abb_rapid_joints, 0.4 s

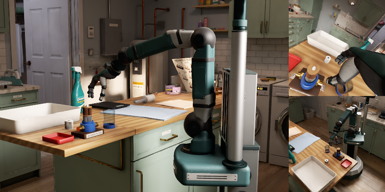R joints 25 -8 116 28 21, 508 -177 167, 23 13 -96, 74 -66 9, 59, tips 15 9 125, 21 84 126, 4 83 126. Torso joints 479. Base. Camera 187 1521 425, 6 -99 -15, -100 -6 0
MoveAbsJ [24.6,-8.4,115.8,28.4,21.5], vmax, fine, tool0;
g_MoveTo 58.8;
Set_thumb [15.3,9.5,124.7];
Set_index [21.1,83.7,125.8];
Set_middle [4.1,82.9,125.6];
Set_torso [479.2];
Set_base [0.0,0.0,0.0];

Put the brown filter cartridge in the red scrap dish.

MoveAbsJ [15.7,-2.4,108.9,36.1,0.3], vmax, fine, tool0;
g_MoveTo 56.0;
Set_thumb [15.4,10.9,124.6];
Set_index [21.1,82.2,125.7];
Set_middle [4.1,81.6,125.6];
Set_base [0.1,0.0,0.0];
